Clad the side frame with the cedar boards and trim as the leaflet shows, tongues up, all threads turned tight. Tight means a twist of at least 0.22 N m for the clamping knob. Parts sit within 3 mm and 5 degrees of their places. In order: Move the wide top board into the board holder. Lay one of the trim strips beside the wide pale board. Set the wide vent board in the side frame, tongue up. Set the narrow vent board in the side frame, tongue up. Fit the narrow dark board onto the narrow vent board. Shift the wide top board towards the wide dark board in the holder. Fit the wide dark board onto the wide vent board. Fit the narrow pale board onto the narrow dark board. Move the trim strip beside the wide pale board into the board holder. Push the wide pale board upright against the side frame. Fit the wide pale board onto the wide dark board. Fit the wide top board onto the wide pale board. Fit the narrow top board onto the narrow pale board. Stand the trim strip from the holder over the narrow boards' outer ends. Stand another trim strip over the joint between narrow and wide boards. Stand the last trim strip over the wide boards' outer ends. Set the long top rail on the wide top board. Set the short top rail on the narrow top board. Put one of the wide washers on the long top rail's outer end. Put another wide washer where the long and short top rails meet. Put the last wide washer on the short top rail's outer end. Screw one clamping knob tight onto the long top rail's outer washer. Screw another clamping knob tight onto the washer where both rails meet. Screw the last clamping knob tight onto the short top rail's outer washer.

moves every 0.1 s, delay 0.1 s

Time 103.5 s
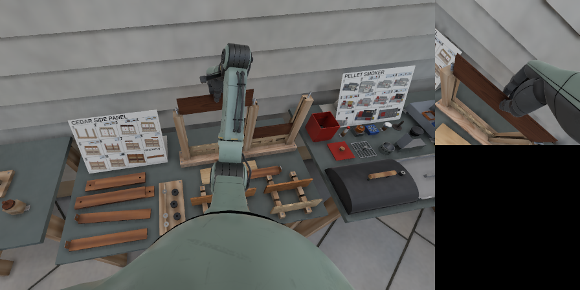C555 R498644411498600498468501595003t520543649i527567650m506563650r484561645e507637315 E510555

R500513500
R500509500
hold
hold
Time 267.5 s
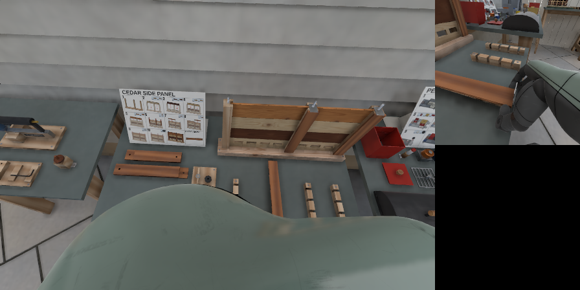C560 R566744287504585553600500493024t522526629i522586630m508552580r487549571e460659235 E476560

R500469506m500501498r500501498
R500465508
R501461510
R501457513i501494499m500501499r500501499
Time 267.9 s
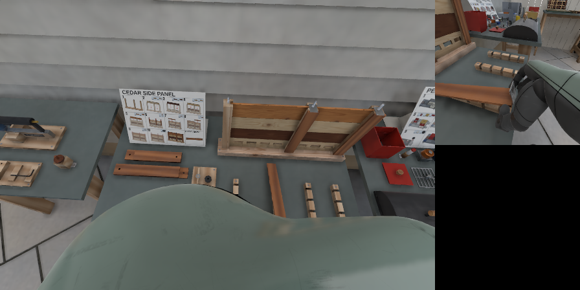C560 R566731290504585553600500493025t523526628i522586631m508553577r487550568e456657231 E476560

R501455516
R501455520
R501455523
R502455527
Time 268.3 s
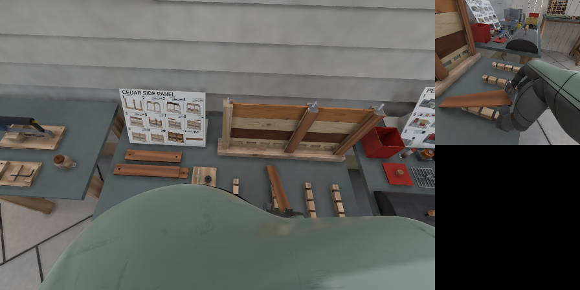C560 R566711297504585553600500493025t522526628i523586631m508554576r487551567e457656226 E476560

R502456531
R502457534
R503459537
R503462540
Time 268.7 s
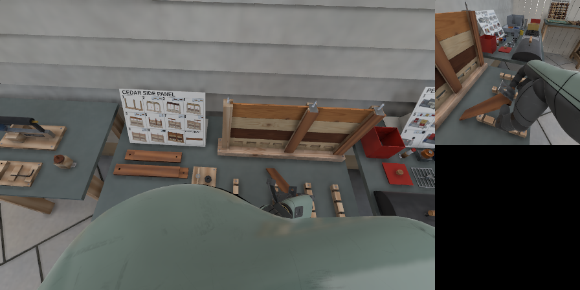C560 R567692310504585553600500492025t522526628i523586631m508554576r487551567e469659223 E476560

R502464542
R502466543
R502467544
R499468545
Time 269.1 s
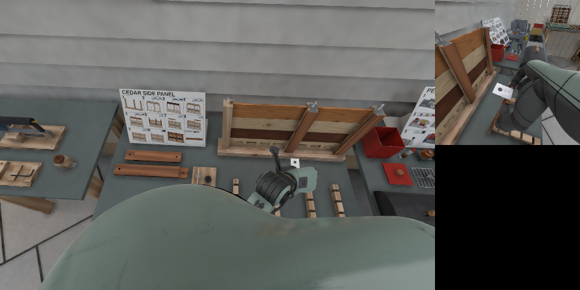C560 R568676328504585553600500492025t522526629i523586631m508554576r487551567e486664234 E476560

R494468544
R486469542
R478471538
R465479529
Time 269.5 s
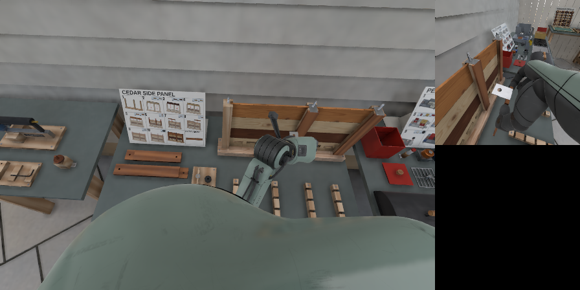C560 R565662347504585553600500492025t522526629i523586631m508554576r487551567e498664253 E476560

R454487520
R447494512
R445498508
R445499506
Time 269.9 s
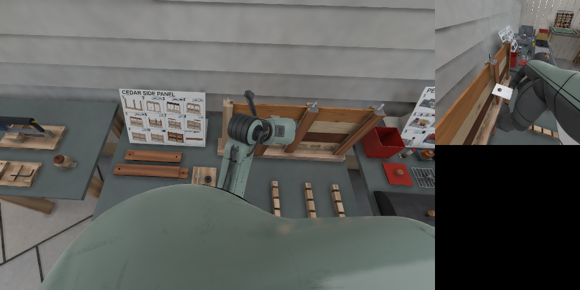C560 R544655357504585553600500492025t522526629i523586631m508554576r487551567e497664260 E476560

R446500506
R446500508
R448500510
R459500516
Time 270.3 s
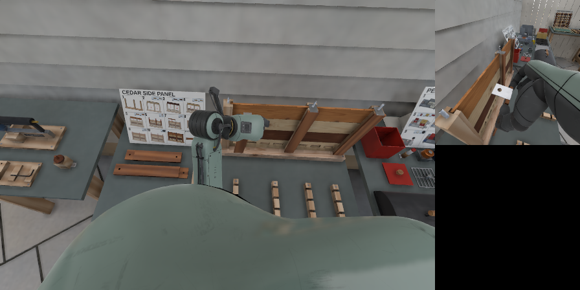C560 R520655361505584553600499492025t522526629i523586631m508554576r487551567e492663263 E476560

R473500522
R486500527
R495500528
R500500526
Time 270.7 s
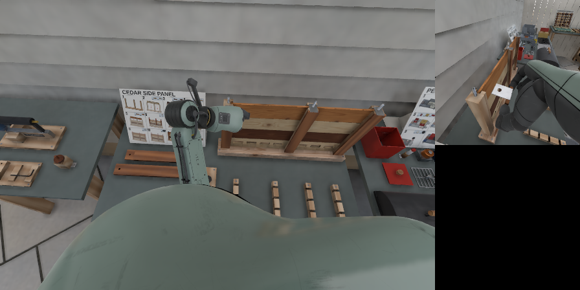C560 R510655369504585553600500492025t522526629i523586631m508554576r487551567e489661271 E476560

R501500521
R501500512
hold
hold
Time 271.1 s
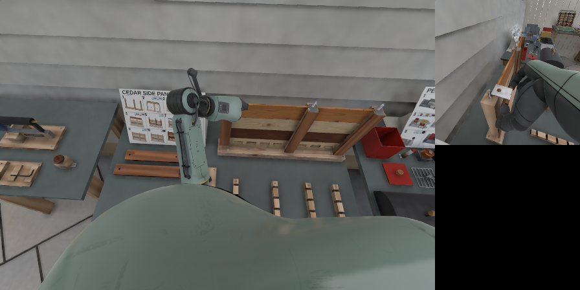C560 R510655378504585553600500493025t522526629i523586631m508554576r487551567e488659278 E476560

hold
hold
R500500507
R500500513
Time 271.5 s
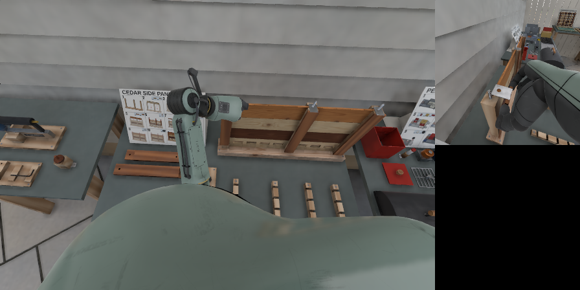C560 R510655379504585553600500493025t522526629i523586631m508554576r487551567e488659279 E476560

R501502514500501500500
R501504512
R500507507
R500511501t500503500i500493498
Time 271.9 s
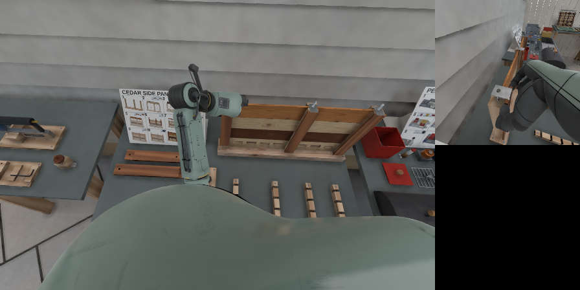C560 R510656384504585553600500492025t522526629i523586631m508554576r487551567e488657282 E476560

R500516499
R500519500
R500516500
R500510500
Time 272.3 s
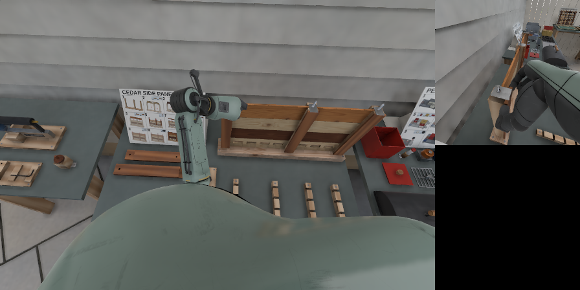C560 R510662385504585553600500492025t522525629i522586631m508554576r487551567e488659279 E476560

R500505500
hold
hold
Rt500502500i500497499
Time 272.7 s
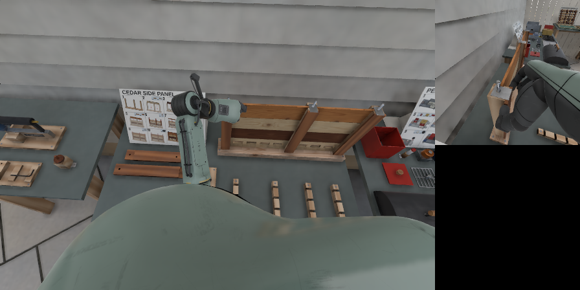C560 R510665385504585553600500492026t522525629i522586631m508554576r487551567e489659278 E476560

R500499500t499500500i500499500
Rt500499500i500501500
R500499500
Rt500499500i500501500
Rt500498500i500501500
Rt498495504i499505502m500500501r500500501
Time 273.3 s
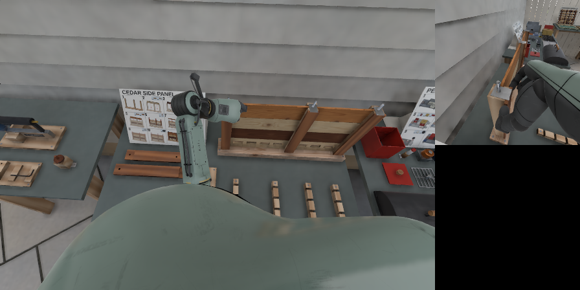C560 R510665384504585553600500492029t522523630i522588631m508554576r487551567e489659278 E476560

Rt496494507i498507506m500499506r500498506
Rt497497504m500498509
R500499498t499499502i499502503m500498509r500499506
R499496490m500500507r500499506
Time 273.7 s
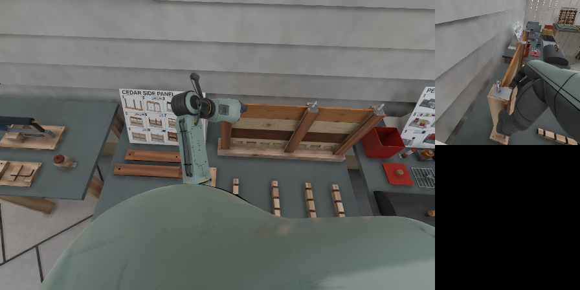C560 R510665384504585553600500492036t519518635i520595637m508552585r487549574e489659278 E476560

R498493480r500499506
R498491477t501500500m500500503
R499492479
R500495488m500500501
